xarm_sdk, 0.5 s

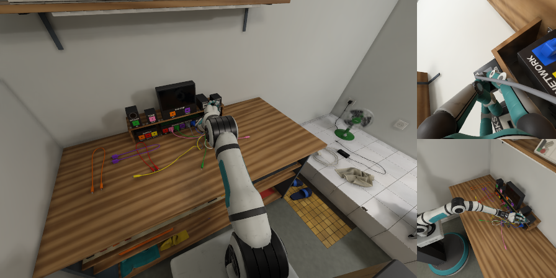R 890 -302 149, 69 -73 1, 73 69 1, 24, tips 0 28 100, 11 -2 149, 13 11 147, -10 12 147, -10 -3 149. Base. Camera 18 152 735, 67 -30 -68, -41 -91 0
arm.set_servo_cartesian([890.2, -301.8, 149.2, 65.4, 89.3, 18.9])
arm.set_gripper_position(131)
arm.move_thumb(0.0, 27.8, 99.6)
arm.move_index(10.7, -1.9, 148.9)
arm.move_middle(12.8, 11.4, 146.8)
arm.move_ring(-10.2, 11.8, 146.7)
arm.move_little(-9.9, -3.2, 149.0)
base.move(0.0, 0.0, 0.0)

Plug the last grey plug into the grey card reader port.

arm.set_servo_cartesian([892.4, -304.9, 149.6, 57.5, 89.4, 27.3])
arm.set_gripper_position(104)
arm.move_thumb(0.0, 27.7, 99.0)
arm.move_index(-6.9, 3.6, 138.3)
arm.move_middle(5.9, 11.0, 146.2)
arm.move_ring(-7.6, 11.2, 146.5)
arm.move_little(5.3, 0.9, 140.3)
base.move(0.0, 0.1, 0.0)
